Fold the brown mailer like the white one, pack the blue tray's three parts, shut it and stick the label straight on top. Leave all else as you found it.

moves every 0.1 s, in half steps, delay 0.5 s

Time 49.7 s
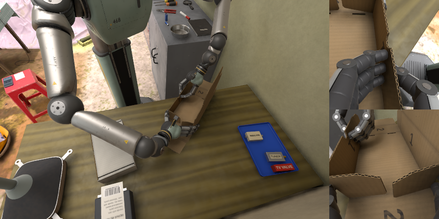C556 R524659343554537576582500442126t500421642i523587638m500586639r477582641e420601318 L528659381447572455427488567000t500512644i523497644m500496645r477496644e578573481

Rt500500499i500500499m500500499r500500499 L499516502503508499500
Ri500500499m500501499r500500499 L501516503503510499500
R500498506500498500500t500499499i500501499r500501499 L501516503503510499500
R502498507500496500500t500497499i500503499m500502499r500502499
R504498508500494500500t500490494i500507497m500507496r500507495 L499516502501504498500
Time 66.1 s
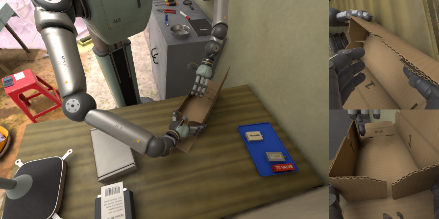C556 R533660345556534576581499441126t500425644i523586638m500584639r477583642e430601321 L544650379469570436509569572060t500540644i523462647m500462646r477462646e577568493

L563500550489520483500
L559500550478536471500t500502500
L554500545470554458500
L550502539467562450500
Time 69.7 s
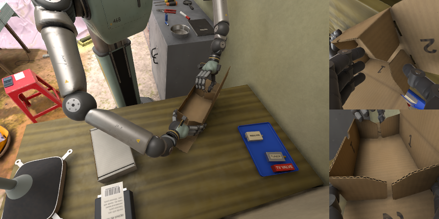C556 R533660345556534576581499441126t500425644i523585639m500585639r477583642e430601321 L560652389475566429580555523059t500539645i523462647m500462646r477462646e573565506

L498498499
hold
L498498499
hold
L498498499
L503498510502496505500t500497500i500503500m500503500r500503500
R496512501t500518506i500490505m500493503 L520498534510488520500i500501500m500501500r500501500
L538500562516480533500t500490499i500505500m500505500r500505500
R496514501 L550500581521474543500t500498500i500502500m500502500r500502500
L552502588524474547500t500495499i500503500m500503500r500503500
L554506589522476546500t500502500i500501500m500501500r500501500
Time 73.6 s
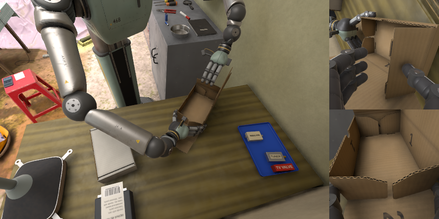C556 R533660344556534576580499441126t500426644i523586638m500586639r477584641e430601321 L557632381464573442538568562054t500538645i523466647m500466646r477466647e577558496

hold
R499500504
hold
R497498501
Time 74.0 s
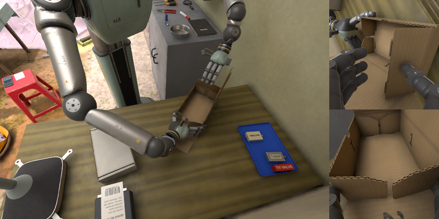C556 R533660344556534576580499441126t500426644i523586638m500586639r477584642e430601321 L557631381464573442538568563053t500537645i523466647m500466646r477466647e577558496

hold
Lt500497500
hold
R497498501
Lt500498500
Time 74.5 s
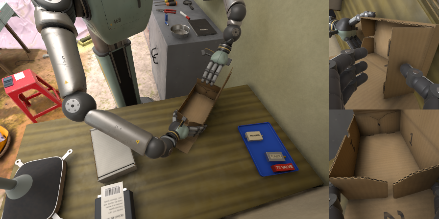C556 R533660344556534576580500441126t500427645i523586638m500586639r477584642e430601321 L557631381464573442538568563051t500535645i523466647m500466646r477466647e577558496

hold
hold
Lt500499500
Rt500509503i500495502m500497501r500491504 L508500513t500496500i500504500m500503500r500503500
Rt500501500i500500501m500500499r500500501 L527498539t500493500i500507500m500507500r500507500
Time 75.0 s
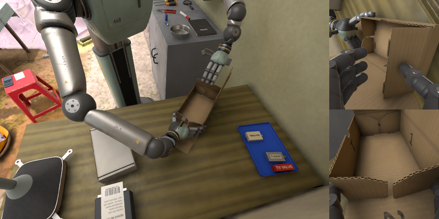C556 R533660343556534576580500441126t500427645i523586638m500586639r477584642e429601320 L557631381464573442538568563051t500534645i523466647m500466646r477466647e577558496

Rt500499500i500501500r500501500 L546502567t500490500i500510500m500510500r500510500
Rt500499500m500501500 L558506588497500501500t500501500i500511500m500511500r500511500
Ri500499500r500499500 L560514595497502501500t500498500i500500499m500499500r500500499
Ri500499500 L559524597497502501500t500491498i500503499m500502499r500502499
L557536592497502501500t500489498i500502499m500502499r500502499
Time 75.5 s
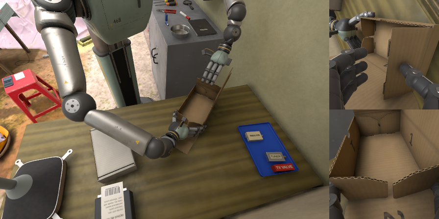C556 R533660343556534576580500441126t500427645i523586638m500586638r477584641e429601320 L558632382464573442538568563050t500534645i523467647m500466646r477467647e577558497

Rt500503501r500498501 L549550583497500501500t500490497i500504499
Ri500498501r500497501 L536560561497500501500t500501501i500501501m500501501r500501501
Rt500504501m500498500 L517566531497500503500t500500502i500503501m500503501r500503501
Rr500497501 L495558496m500504501
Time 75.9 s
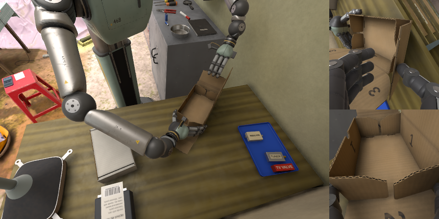C556 R533660344556534576580500441126t500423643i523589637m500588637r477587640e429601320 L570633400463572441538569562036t500530645i523477647m500476647r477477646e571558511

Ri500498501r500497501 L477544469497500501500t500492498i500504499m500504499r500504499
Rt500504501m500498501r500496502 L467518450500500500500t500499500i500501500m500501500r500501500e518508466
Rt500494497i500502499m500502499r500495502 L460492444503500497500m500501500e518498468
Rt500496499i500501500m500501500r500494503 L462474444506500494500
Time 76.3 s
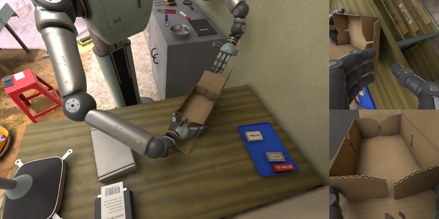C556 R533660344556534576580500441126t500423643i523589636m500589637r477587640e430601320 L581644417462570440537571560025t500520643i523479646m500477646r477478646e567559518

Rt500502502i500498502m500498502r500493504 L460466444512500491500
Rt500501501i500500501m500500501r500497501 L461466442517500489500
Rt500503501 L460472439522500486500
Rt500502501i500499500m500499500r500497501 L459482441533500480500
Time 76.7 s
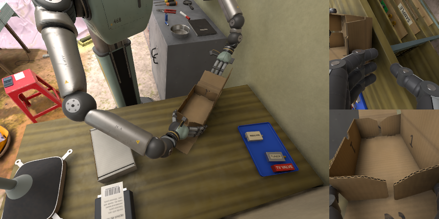C556 R533660343556534576580500441126t500424643i523589636m500588637r477586639e429601320 L577653412460569439536573558019t500518644i523482646m500481646r477481646e570562513

Rr500497502 L464494447543500473500e537476371
Rt500503502 L469506455549500469500e532468344
L477520469549500469500m500499500r500499501e517472338
Ri500499501m500499501 L484532479544502471500m500498501r500498502e499484345
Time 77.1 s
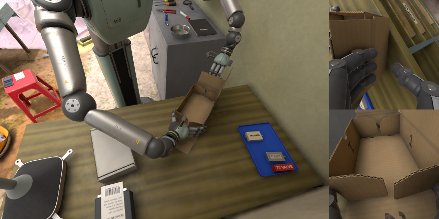C556 R533660344556534576580499441126t500420641i523590636m500588637r477585640e429601320 L570648400465576445540566564021t500520645i523481647m500481647r477481646e573560506

L491540490533502478500i500497501m500497501r500497502e492498378
Re508498503 L494550498525500483500r500495502
Rr500497502 L496554505519500490500m500499500r500496502e488518432
Rt500502501 L498546506512500496500r500497501
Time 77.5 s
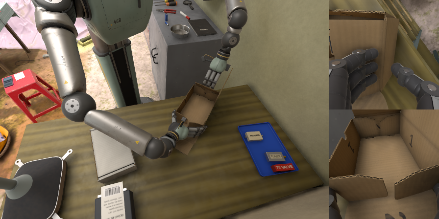C556 R532660343556534575580499440126t500419641i523590636m500589637r477586639e429601320 L563646389480593469549537579020t500520645i523483646m500483646r477483646e580556482

Rt500501500i500499500r500498501 L499530502505498498500
Rt500499500m500500499r500499501 L498522506504500499500r500500499
Ri500501500r500498501 L498510506503500499500r500502499
Ri500500501m500500501
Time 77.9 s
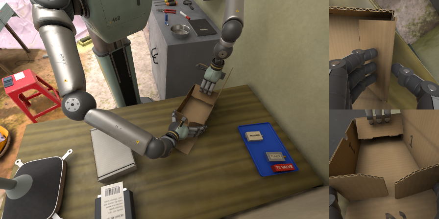C556 R533660343556533576580499441126t500420642i523591636m500589637r477586640e430600321 L561653385497600494553507584022t500520645i523481647m500481647r477481647e579554456

Rm500500501
Ri500498501r500497502 Li500501500m500501500
Ri500498501 L501504504
Rt500500499r500497502
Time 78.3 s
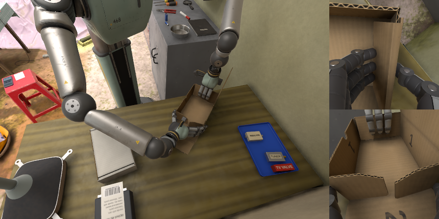C556 R533660343556534576580499441126t500420642i523590636m500589637r477586640e429601321 L561660385499600500553501585023t500521645i523480647m500480646r477479647e578556450

R497496503499500502500 Li500501500
Rr500497501 Lm500501501
Rt500499500r500497501 Li500501500
Rr500497501
Rt500502502m500499501
